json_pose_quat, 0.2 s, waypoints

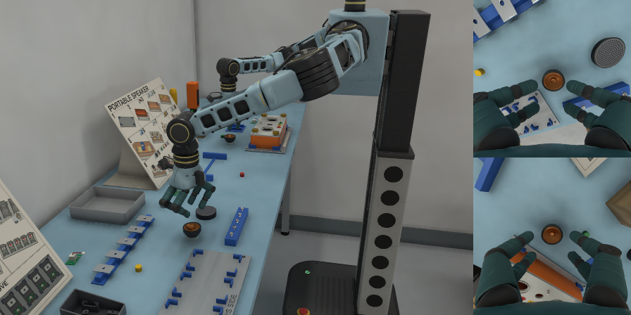R 481 -144 86, -1 0 -100, 67 -74 0, 52, tips 19 -35 131, 19 34 131, -19 34 131, -19 -34 131. L 421 527 74, 0 0 -100, -43 -90 0, 35, tips 19 25 109, 19 -26 110, -19 -25 110, -19 25 110. Base. Camera 109 1379 597, 20 -90 -39, -98 -22 -1
{"right": {"position": [0.481, -0.144, 0.086], "rotation": [0.000, -0.933, -0.360, 0.004], "gripper": 0.052, "thumb": [0.019, -0.035, 0.131], "index": [0.019, 0.034, 0.131], "middle": [-0.019, 0.034, 0.131], "ring": [-0.019, -0.034, 0.131]}, "left": {"position": [0.421, 0.527, 0.074], "rotation": [0.000, -0.975, 0.221, -0.001], "gripper": 0.035, "thumb": [0.019, 0.025, 0.109], "index": [0.019, -0.026, 0.110], "middle": [-0.019, -0.025, 0.110], "ring": [-0.019, 0.025, 0.110]}, "base": [0.000, 0.000, 0.000]}

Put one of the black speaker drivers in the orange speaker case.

{"right": {"position": [0.481, -0.144, 0.081], "gripper": 0.050, "thumb": [0.019, -0.033, 0.131]}, "left": {"gripper": 0.034, "thumb": [0.019, 0.026, 0.110]}}
